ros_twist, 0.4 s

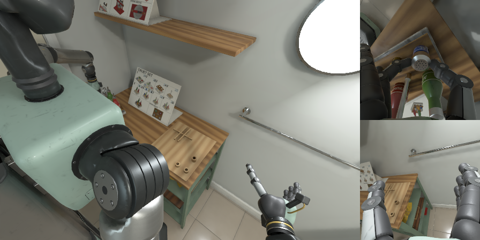R 408 -462 353, 91 35 -21, 30 -92 -25, 126, tips 0 -75 145, 23 74 147, 0 74 147, -23 74 147. L 406 699 101, -2 -2 -100, 71 71 -3, 29, tips 0 26 144, 23 -89 140, 0 -20 145, -23 -78 145. Base. Camera 5 -393 851, 57 45 -68, 64 -76 4

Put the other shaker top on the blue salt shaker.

right_twist: {linear: {x: 0.000, y: 0.000, z: 0.000}, angular: {x: 0.00, y: 0.00, z: 0.00}}
right_gripper: {position: 0.126}
right_thumb: {thumb_x: 0.000, thumb_y: 0.000, thumb_z: 0.000}
right_index: {index_x: 0.000, index_y: 0.000, index_z: 0.000}
right_middle: {middle_x: 0.000, middle_y: 0.000, middle_z: 0.000}
right_ring: {ring_x: 0.000, ring_y: 0.000, ring_z: 0.000}
left_twist: {linear: {x: -0.003, y: 0.001, z: -0.007}, angular: {x: 0.00, y: 0.00, z: -0.53}}
left_gripper: {position: 0.014}
left_thumb: {thumb_x: 0.000, thumb_y: 0.000, thumb_z: 0.000}
left_index: {index_x: 0.000, index_y: 0.000, index_z: 0.000}
left_middle: {middle_x: 0.000, middle_y: 0.000, middle_z: 0.000}
left_ring: {ring_x: 0.000, ring_y: 0.000, ring_z: 0.000}
cmd_vel: {linear: {x: 0.000, y: 0.000}, angular: {z: 0.000}}
